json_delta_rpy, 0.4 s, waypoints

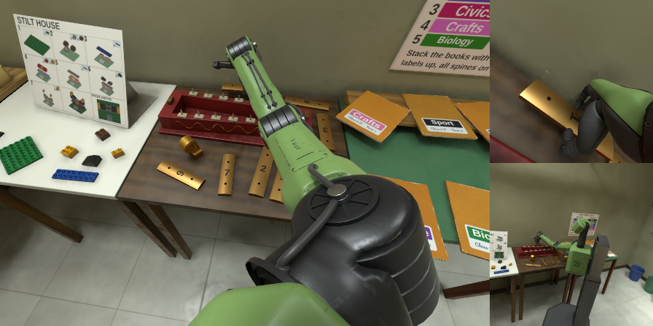R 605 -589 42, -9 -7 -99, 57 -82 0, 23, tips 17 21 107, 17 74 108, 6 45 63, -10 42 57. Base. Head -46 53. Camera 103 -54 549, 42 -43 -80, -72 -70 0

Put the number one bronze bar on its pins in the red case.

{"arm": {"position": {"x": -0.7, "y": -0.3, "z": 43.1}, "rotation": {"roll": 0.2, "pitch": 0.2, "yaw": 0.0}, "grip": 0.09, "thumb": {"thumb_x": 1.1, "thumb_y": 20.9, "thumb_z": -8.8}, "index": {"index_x": 3.5, "index_y": -20.9, "index_z": -9.9}, "middle": {"middle_x": 0.0, "middle_y": 0.1, "middle_z": -0.1}, "ring": {"ring_x": 0.0, "ring_y": 0.1, "ring_z": -0.1}}, "base": {"forward": 0.2, "left": 0.0, "turn_left": 0.0}, "head": {"pan": 0.2, "tilt": 0.0}}
